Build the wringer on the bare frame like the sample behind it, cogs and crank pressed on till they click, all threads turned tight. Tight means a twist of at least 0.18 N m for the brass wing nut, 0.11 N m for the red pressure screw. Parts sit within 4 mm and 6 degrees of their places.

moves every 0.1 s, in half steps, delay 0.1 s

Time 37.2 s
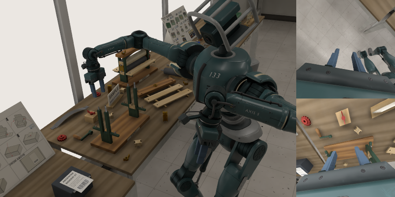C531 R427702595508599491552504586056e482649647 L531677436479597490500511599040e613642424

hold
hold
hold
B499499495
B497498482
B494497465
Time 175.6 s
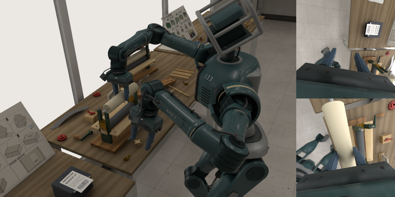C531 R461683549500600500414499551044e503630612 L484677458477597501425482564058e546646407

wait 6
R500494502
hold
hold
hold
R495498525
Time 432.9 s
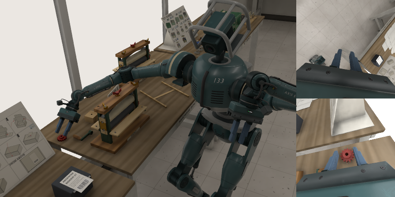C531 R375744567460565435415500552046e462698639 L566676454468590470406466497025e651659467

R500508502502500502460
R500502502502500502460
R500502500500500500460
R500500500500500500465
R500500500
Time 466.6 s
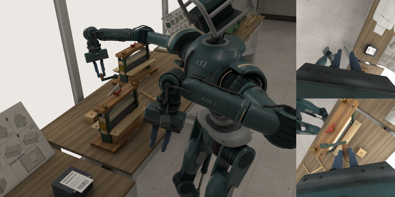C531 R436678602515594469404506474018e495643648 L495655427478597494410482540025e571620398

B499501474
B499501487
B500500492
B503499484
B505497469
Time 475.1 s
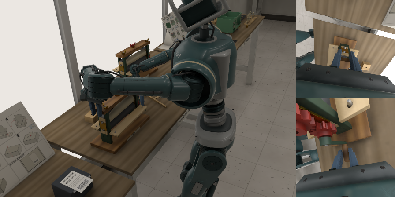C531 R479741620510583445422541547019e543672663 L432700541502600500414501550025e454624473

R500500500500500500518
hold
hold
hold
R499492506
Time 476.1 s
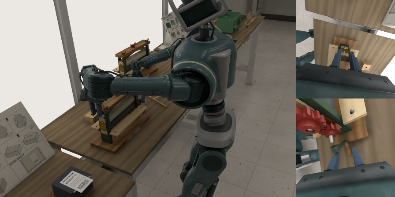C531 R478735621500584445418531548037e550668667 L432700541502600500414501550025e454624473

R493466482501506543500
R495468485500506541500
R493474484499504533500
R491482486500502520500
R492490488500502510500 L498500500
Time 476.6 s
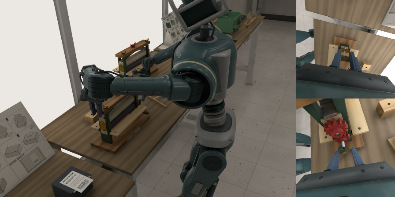C531 R477727617469578446414501551037e562662670 L432700541502600500414501550025e454624473

R494498491
R495502495
hold
hold
hold
R498500500496502501500e500494502
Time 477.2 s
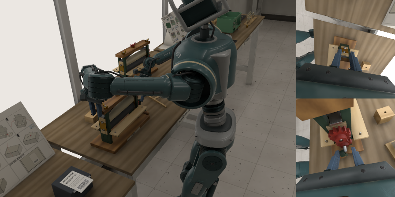C531 R475726615467577446414499551037e561663669 L432700541502600500414501550025e454624473

R498502500490504500500
R498502500488508500500
R498504500485510501500
R498504500484510501500
R500504500482510500500
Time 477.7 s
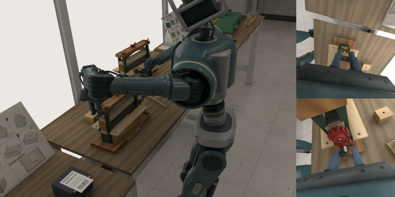C531 R475726615463571440417504556037e563663670 L432700541502600500414501550025e454624473

R498504500478510500500
R498506500478510500500
R498504498478510500500
R499504496476510499500
R501504496476510499500
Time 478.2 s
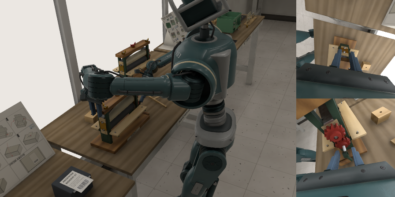C531 R475727614458558430423517561037e566666668 L432700541502600500414501550025e454624473

R500504498478508500500
R501502496478506498500
R499502496478506498500
R501502496480506498500
R500502498482506498500
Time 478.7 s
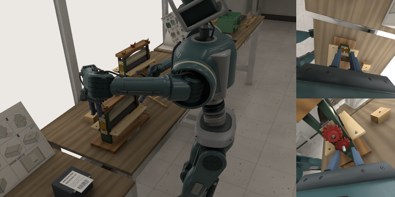C531 R475728613453543423427532561037e567672665 L432700541502600500414501550025e454624473

R500502498486504497500
R498502498488502498500
hold
hold
hold
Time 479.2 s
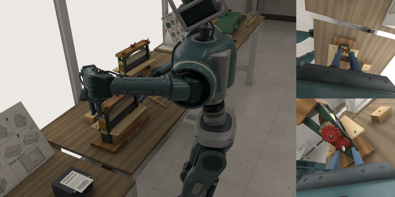C531 R475728613452535420430539559037e568674664 L432700541502600500414501550025e454624473

hold
R500500500
hold
R497500504
R494500509502500502500
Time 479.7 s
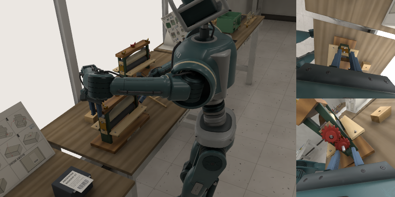C531 R475728613452535420430539559037e568674664 L432700541502600500414501550025e454624473

R494504509504496509500
R497506504509492516500
R500508500514490521500
R500510500515490526500
R498508500515490526500
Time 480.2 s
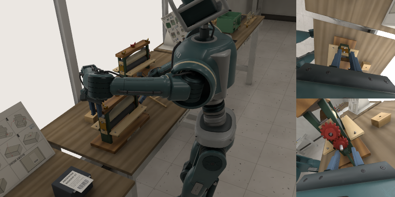C531 R474730614452535420421521557037e567677663 L432700541502600500414501550025e454624473

R500510498515490526500
R500508498514490523500
R500506498511492517500
R500504500506496509500
R500502500503498505500
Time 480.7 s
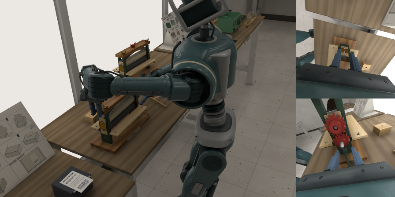C531 R474732614452535420414501552037e568679661 L432700541502600500414501550025e454624473

hold
hold
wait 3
R495506493
R493510486
R495510487
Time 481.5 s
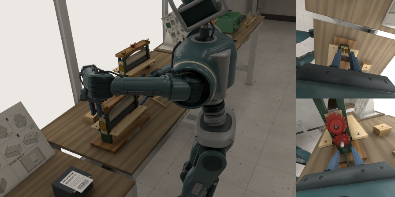C531 R474733613452535420414500551037e567680660 L432700541502600500414501550025e454624473

R496506491500500500463
hold
hold
R500500500
hold
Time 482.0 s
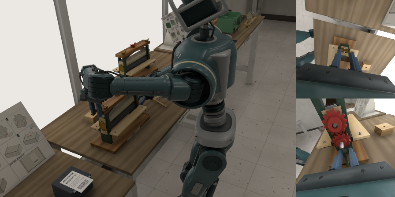C531 R473734611452535420414500551014e566681660 L432700541502600500414501550025e454624473

hold
R502500502
R506498511
R514494523
R520484533
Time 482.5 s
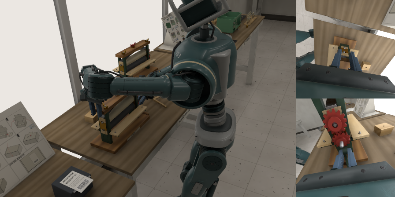C531 R474733614452536420414500551014e567680661 L432700541502600500414501550025e454624473

R523476537
R521474537
R520476533e515468517
R514482523
R508490512
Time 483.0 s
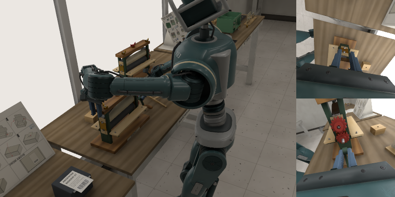C531 R480727623452536420414500551014e572672665 L432700541502600500414501550025e454624473

hold
hold
hold
R499502504510496502500
R501504506520492504500
R500506508532488504500
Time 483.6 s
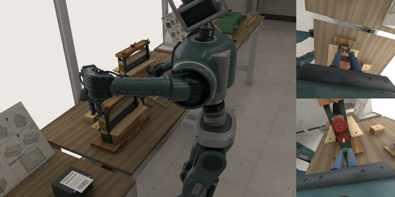C531 R480727623453537420413498550014e572672665 L432700541502600500414501550025e454624473

R500508510544482507500
R501508515558474508500
R502510519564466507500
R502510521567458503500
R504512521569454502500
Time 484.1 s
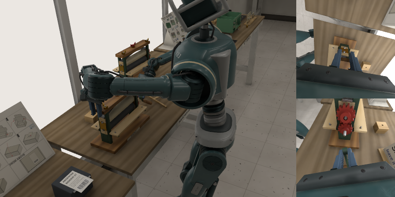C531 R480729627465568435406474524014e569664669 L432700541502600500414501550025e454624473

R503514525568450497500
R503518527565446493500
R501530525555448489500
R502542521548452487500
R502544519537460487500
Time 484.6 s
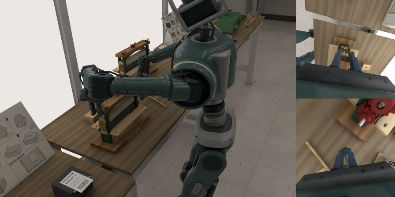C531 R480735634492597479410484459014e553668667 L432700541502600500414501550025e454624473

R501538515529470490500
R500530508518482493500
R501526504509490496500
R502524502
R500522500
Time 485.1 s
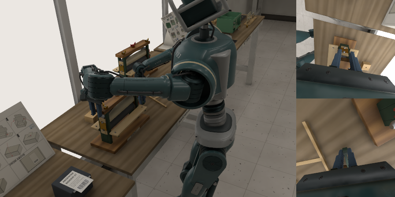C531 R481745637502600497420500440014e547672664 L432700541502600500414501550025e454624473

R500516500
R500512500
hold
hold
hold
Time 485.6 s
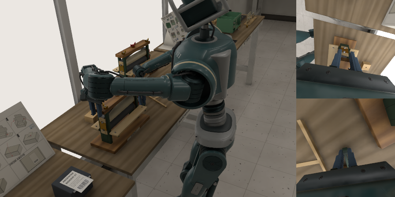C531 R481747637502600498420500440014e547673664 L432700541502600500414501550025e454624473

R500506498500500500516
hold
hold
R500500500
hold
hold
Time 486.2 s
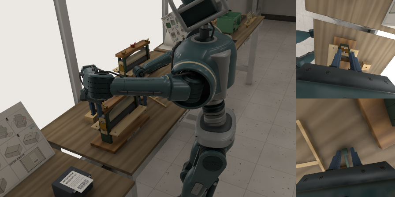C531 R481748637502600498420500440030e547673664 L432700541502600500414501550025e454624473

R500490500
R500474500
R500466500
R500468500
R500478502500506502510
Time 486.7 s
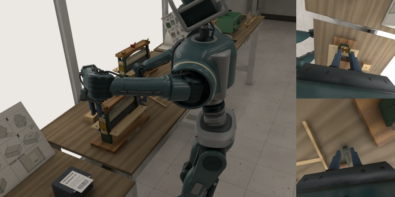C531 R481742637502600498420500440030e547671665 L432700541502600500414501550025e454624473

R499490506497514504500
R498498508493524507500
R497500514490534510500
R496498518485546511500
R498498522481560514500
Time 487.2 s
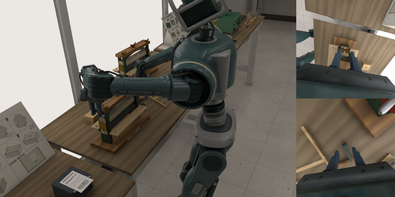C531 R480740639493599490407490464040e553668667 L432700541502600500414501550025e454624473

R497498526478568516500
R496498528472572515500
R494498527467570512500
R496496530463570509500
R496496528462566507500
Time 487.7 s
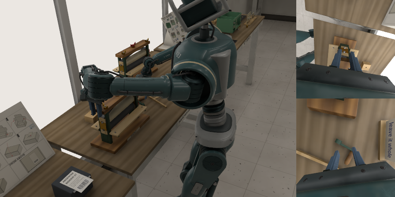C531 R479740647470592476408479533040e565663669 L432700541502600500414501550025e454624473

R496496528460562504500
R495496524463554503500
R496496520467546501500
R499498514475534501500
R500498510484522501500
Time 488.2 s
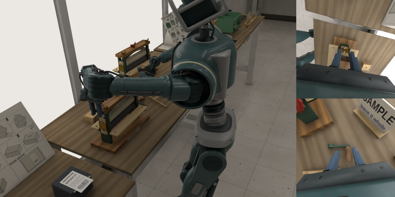C531 R478739653454582466435495576040e571661670 L432700541502600500414501550025e454624473

R499498506489514502500
R500500502
R502502500498502500500
R500500500
hold
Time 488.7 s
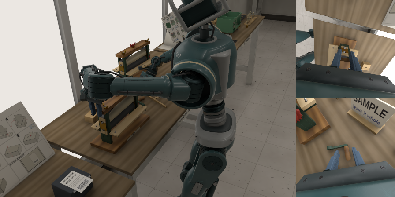C531 R478739654451579465440499580040e572660670 L432700541502600500414501550025e454624473

hold
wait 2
R498518500
R496534499500498500500
R498536500
R500530500
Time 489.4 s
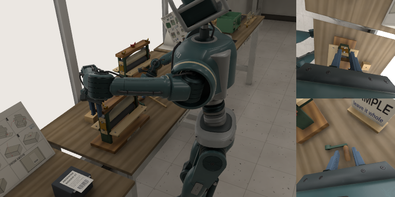C531 R478744654451579464440499580040e570665668 L432700541502600500414501550025e454624473

R500520500
R500512500500500500460
hold
hold
hold
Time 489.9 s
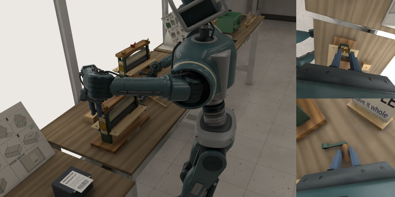C531 R478747653451579464440499580019e570667668 L432700541502600500414501550025e454624473

hold
hold
R500496502
R500480502
R500462500
R500456500
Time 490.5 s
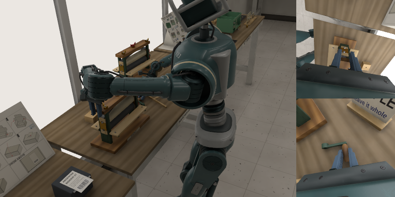C531 R478744654451579464440499580018e571664669 L432700541502600500414501550025e454624473

R500462500
R500476500
R500488500
hold
hold
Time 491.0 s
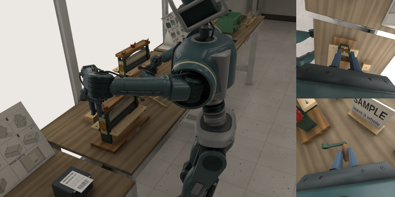C531 R478737654451580464440499580018e572660670 L432700541502600500414501550025e454624473

hold
R501498496495508497500
R502498490487518493500
R505500487480528490500
R506500483473536484500
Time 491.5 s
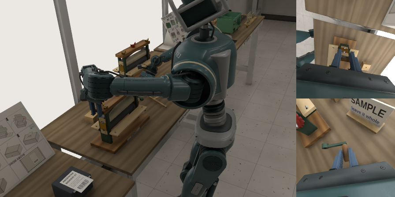C531 R478737652450579463450509586018e572659670 L432700541502600500414501550025e454624473

R507500477465548481500
R508498473458558475500
R508498471454562474500
R508500469453564472500
R510500469451564472500
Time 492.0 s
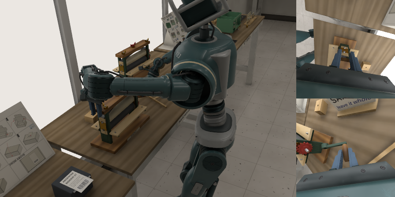C531 R480737644447575461505549587018e574657670 L432700541502600500414501550025e454624473

R508498471451564472500
R508498469451562472500
R508498469449562471500
R508500469449562471500
R508500469447560471500
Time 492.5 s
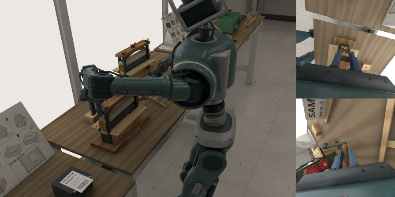C531 R483737636442571459562571535018e575655671 L432700541502600500414501550025e454624473

R508498471447558471500
R510498469445558468500
R508498469445558468500
R508500469445556468500
R508500471447552471500
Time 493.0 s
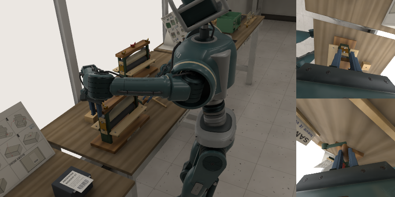C531 R485736628439566456579548462018e575654671 L432700541502600500414501550025e454624473

R508498473452548474500
R505498476460540478500
R504500482469532483500
R502506488480520490500
R502510492487512493500
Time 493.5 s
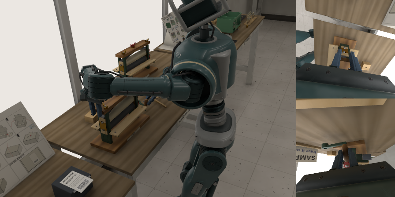C531 R487737622436563456565514425018e575655671 L432700541502600500414501550025e454624473

R500516498
R500518500
R500516500500500500500
R500512500
R500506500
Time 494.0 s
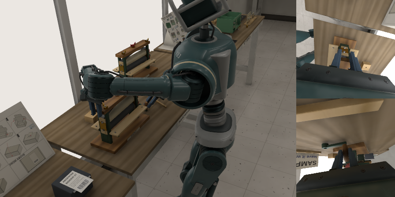C531 R487741622436562456563511424018e575659670 L432700541502600500414501550025e454624473

hold
hold
R500500500500500500522
hold
hold
hold
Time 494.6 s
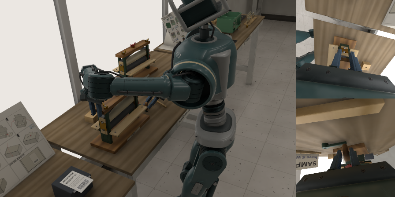C531 R487741622436562456563511424034e575659670 L432700541502600500414501550025e454624473

hold
hold
R502498500
R509486506
R518474512
R520472514
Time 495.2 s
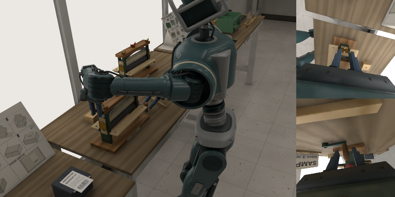C531 R488739623436562456563511423040e577656670 L432700541502600500414501550025e454624473

R514476511500498500503
R505476507504490499500
R495472503509480496500
R487462503514468493500
R484456507519456488500
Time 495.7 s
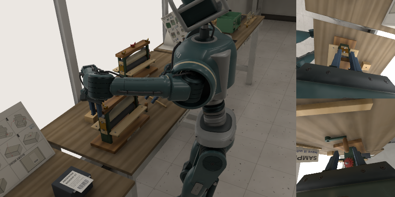C531 R490732625442566452572513432043e577649672 L432700541502600500414501550025e454624473

R483462511523442486500
R479474512523428486500
R477488514517420485500
R476500516511416484500
R479516514505418485500
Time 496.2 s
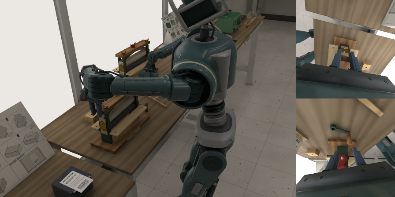C531 R484725629485581444599510489043e560661670 L432700541502600500414501550025e454624473

R481530514501420486500
R483548513497430487500
R485562511494442489500
R490554508493458493500
R495538505495472495500
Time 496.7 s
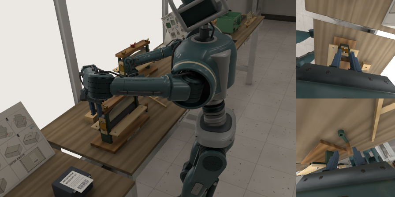C531 R479736633532579447586500551043e532673659 L432700541502600500414501550025e454624473

R499524504498484498500
R500514502
R500506502500498500500
hold
hold
